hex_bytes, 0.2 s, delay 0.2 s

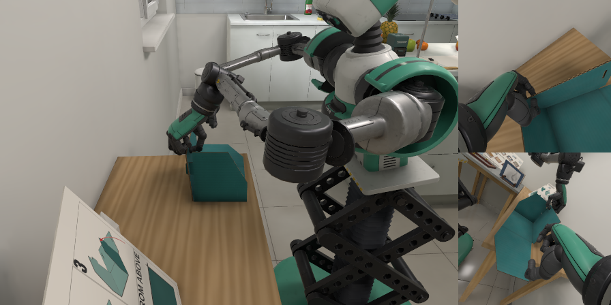R -49 480 1048, 1 93 -38, -6 -38 -92, 27, tips 16 17 106, 16 76 107, 6 43 75, -10 40 66, -21 39 60. L -102 433 781, 13 99 3, 98 -13 13, 0, tips 17 -38 104, 19 -52 108, 6 -45 63, -10 -43 56, -22 -42 51. Base. Camera 555, 0 48 88, 100 -1 0

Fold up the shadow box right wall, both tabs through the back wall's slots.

8177928337DC83379CB61800800800800800800800800800800800800800800800800800800800800800FFA800800800800800800800800800800800800800800800800800800
